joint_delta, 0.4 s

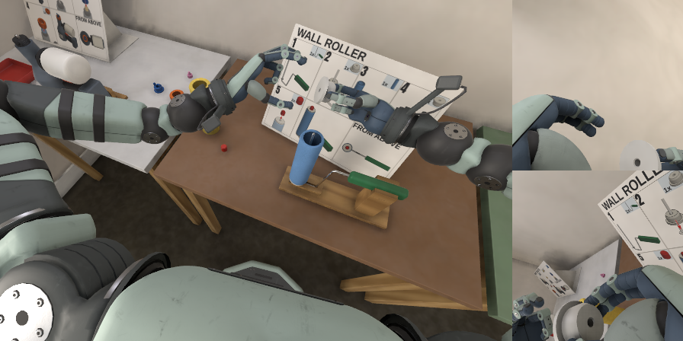R joints 131 53 33 125 -25 -3 38, 464 -39 305, -11 97 22, 85 21 -48, 30, tips 14 17 105, 20 60 105, 6 59 105, -8 36 47. L joints 115 55 44 129 -44 8 -53, 455 29 322, 12 -97 -22, -70 7 -71, 63, tips 13 -1 105, 20 -77 105, 5 -77 106, -8 -34 55. Torso joints 682. Base. Head 13 61. Camera 117 16 597, 47 11 -87, 23 -97 0

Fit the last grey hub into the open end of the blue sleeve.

R500500500501500500500486t500515497i499492498m500493498r500500500 L464421525474475547484500t500500500i500500500m500500500r500500499 B500500500
